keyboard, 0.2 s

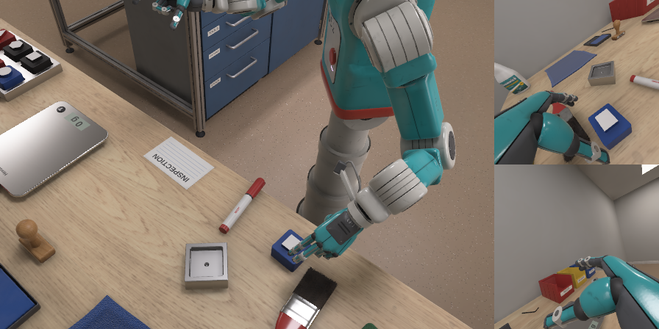R -144 414 696, -56 20 -80, -81 -36 47, 63, tips 10 -8 81, 16 69 82, 4 70 83, -7 27 44, -14 25 39. L 115 614 378, -32 91 27, 69 3 72, 63, tips 10 8 81, 16 -69 82, 4 -70 83, -7 -26 44, -14 -25 40. Camera 690, 2 75 66, 100 -3 0

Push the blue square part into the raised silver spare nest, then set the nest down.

L> a2 f4 w2
